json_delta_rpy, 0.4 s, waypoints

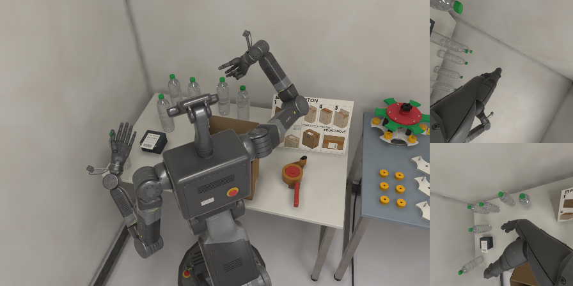R 487 -288 1257, 27 88 -39, 51 -47 -72, 96, tips 20 -7 125, 24 107 124, 6 107 125, -10 40 68, -22 39 65. L 347 252 1219, 12 -48 87, -92 27 27, 28, tips 56 -104 74, 26 -139 102, 4 -154 102, -18 -145 97, -40 -123 85. Base. Camera -801 215 2228, 65 -21 -73, -38 -92 -7

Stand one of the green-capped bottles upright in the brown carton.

{"right": {"position": {"x": 6.1, "y": -6.6, "z": -10.6}, "rotation": {"roll": -3.5, "pitch": -0.5, "yaw": 2.0}, "grip": 0.90, "thumb": {"thumb_x": -5.0, "thumb_y": 6.4, "thumb_z": -0.3}, "index": {"index_x": 0.0, "index_y": -14.4, "index_z": 2.2}, "middle": {"middle_x": 0.0, "middle_y": -9.7, "middle_z": 0.2}, "ring": {"ring_x": 0.0, "ring_y": 0.0, "ring_z": -2.0}, "little": {"little_x": 0.7, "little_y": 0.2, "little_z": -5.1}}, "left": {"position": {"x": -0.1, "y": 0.0, "z": 0.0}, "rotation": {"roll": -0.1, "pitch": 0.0, "yaw": 0.0}, "thumb": {"thumb_x": -0.7, "thumb_y": 0.0, "thumb_z": 0.0}, "index": {"index_x": 1.0, "index_y": -4.0, "index_z": -5.0}, "middle": {"middle_x": 0.0, "middle_y": 0.1, "middle_z": 0.1}, "ring": {"ring_x": 0.0, "ring_y": 0.1, "ring_z": 0.1}, "little": {"little_x": 0.7, "little_y": 0.4, "little_z": 0.5}}}
